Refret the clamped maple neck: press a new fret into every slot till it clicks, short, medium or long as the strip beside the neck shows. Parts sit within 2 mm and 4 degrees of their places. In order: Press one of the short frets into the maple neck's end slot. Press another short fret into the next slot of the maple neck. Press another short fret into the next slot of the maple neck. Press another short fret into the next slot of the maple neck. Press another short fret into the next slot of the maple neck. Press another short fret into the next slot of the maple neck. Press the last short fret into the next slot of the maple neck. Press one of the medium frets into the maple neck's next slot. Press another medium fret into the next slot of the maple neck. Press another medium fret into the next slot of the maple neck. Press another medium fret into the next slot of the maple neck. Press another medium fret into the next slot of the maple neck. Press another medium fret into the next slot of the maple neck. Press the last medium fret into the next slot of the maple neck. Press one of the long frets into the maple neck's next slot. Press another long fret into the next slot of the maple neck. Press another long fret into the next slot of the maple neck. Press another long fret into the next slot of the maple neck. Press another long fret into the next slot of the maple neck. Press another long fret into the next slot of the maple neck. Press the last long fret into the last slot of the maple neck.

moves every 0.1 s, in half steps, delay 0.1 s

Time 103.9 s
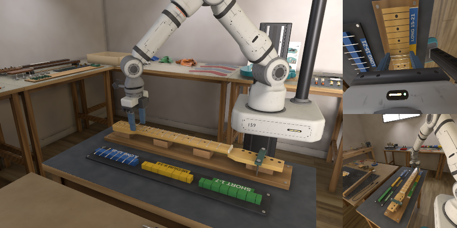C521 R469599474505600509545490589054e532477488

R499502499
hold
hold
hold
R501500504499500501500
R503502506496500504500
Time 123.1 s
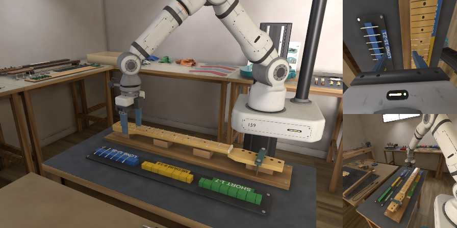C521 R466595455500600501545499589069e534477483

R500536397
R500550408
R499560436
R499560465
R500546489
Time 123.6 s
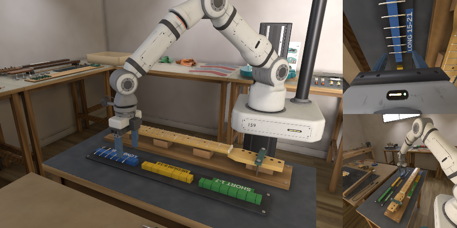C521 R465606434500600501545499589069e530488470

R500528497
R500512500
R500506500
hold
hold
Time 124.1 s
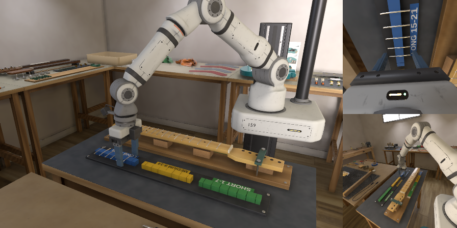C521 R465611433500600501545500589069e528492468

hold
R501498501500500500480
hold
hold
hold
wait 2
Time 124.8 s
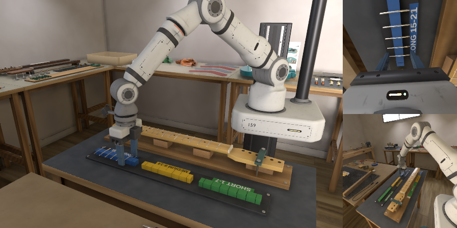C521 R466611433500600501545500589057e528492468

R500492500
R499476501
R498458516
R498442538501500499500
R495440564504500496500
R492450586506500497500
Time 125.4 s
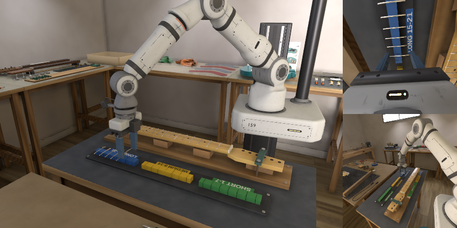C521 R465604436500600501545499589057e530487471

R490466599506500497500
R491476606506500497500
R491484606506500497500
R490494607506500497500
R490502599506500497500
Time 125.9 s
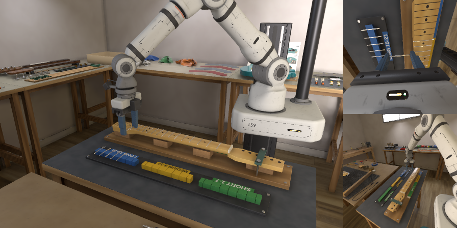C521 R463596460503600505545495589057e531480483

R493514585506500497500
R495520555506500497500
R498520527
R498514507
R500508500
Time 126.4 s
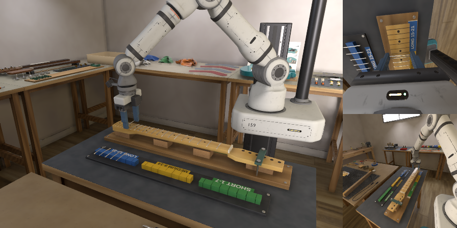C521 R462598477505600509545490589057e529480490

R500504500
hold
hold
hold
R501502501499500501500
R501502504496500504500
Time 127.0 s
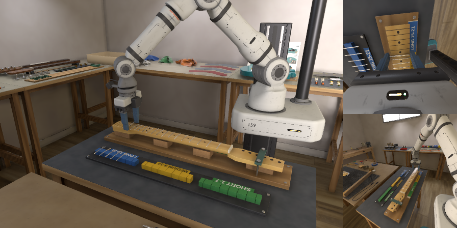C521 R462600477505600509545490589057e528481490

R501504504490500507500
R500506503486500508500
R500508500489500505500
R501508499
R501512499
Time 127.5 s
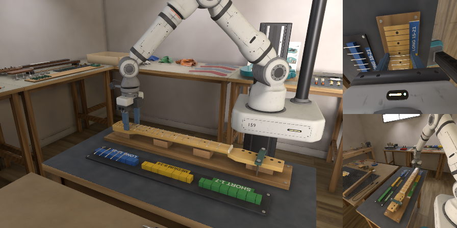C521 R462601478500600501545499589057e529479492

R500516500
R500518500
hold
R500508500
R501498501
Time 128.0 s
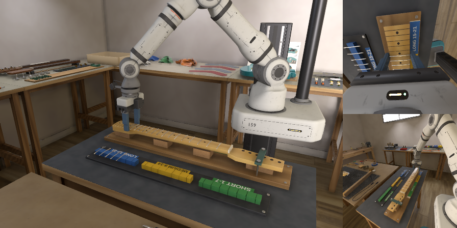C521 R462602478499600501545500589057e529479492

R501496501
R501494501
R500494500500500500500
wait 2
R500494500500500500512
hold
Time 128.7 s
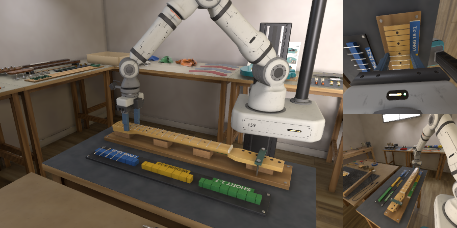C521 R462602478500600500545500589057e529479493

hold
hold
R501492499
R501474499
R500464477
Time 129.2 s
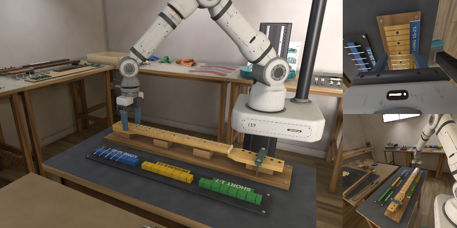C521 R462600478500600500545500589069e529479493

R497468442
R496482409
R494496397
R494506394
R493516395
